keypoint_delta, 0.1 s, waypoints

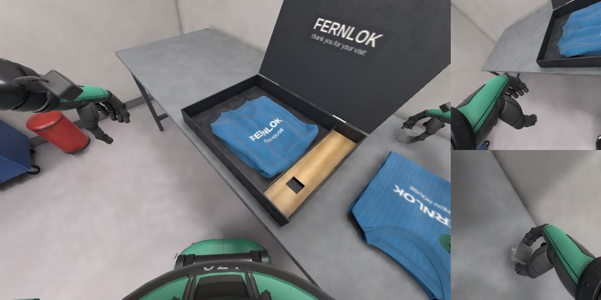R 713 424 386, 0 100 1, 31 -1 95, 51, tips 15 13 125, 23 80 126, 6 80 125, -10 40 66, -21 39 60. L -269 273 261, 0 100 -1, -12 -1 -99, 55, tips 15 -12 124, 21 -82 125, 4 -82 125, -13 -82 122, -27 -84 109. Base. Camera 460, 1 81 58, 100 -1 0

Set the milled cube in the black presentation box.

R500499500503501510497501490t500505500i500494500m500494500r500500500l500500499 L500500499501500505500500496t500499500i500500500m500501500r500500500l500500500 B500500500
